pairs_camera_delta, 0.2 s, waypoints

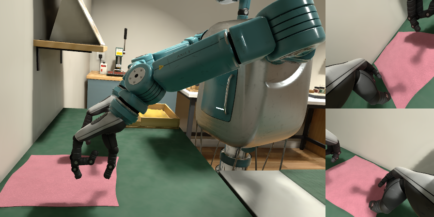R -185 92 715, -1 99 -11, -99 -3 -15, 29, tips 15 17 124, 15 77 125, 6 44 74. L -150 138 531, -5 99 9, 99 4 14, 29, tips 15 -17 124, 15 -77 125, 6 -43 74. Base. Camera 1131, 9 -97 -22

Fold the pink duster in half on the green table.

R: position x=-8 y=+3 z=+0 rotation rx=-0.4 ry=+0.0 rz=-0.3 grip=+1 thumb thumb_x=+0 thumb_y=+0 thumb_z=+0 index index_x=+0 index_y=+0 index_z=+0 middle middle_x=+0 middle_y=+0 middle_z=+0 | L: position x=-9 y=+3 z=-1 rotation rx=+0.2 ry=-0.1 rz=+0.0 grip=-1 thumb thumb_x=+0 thumb_y=+0 thumb_z=+0 index index_x=+0 index_y=+1 index_z=+0 middle middle_x=+0 middle_y=+0 middle_z=+0 | base forward=+0 left=+0 turn_left=+0.0
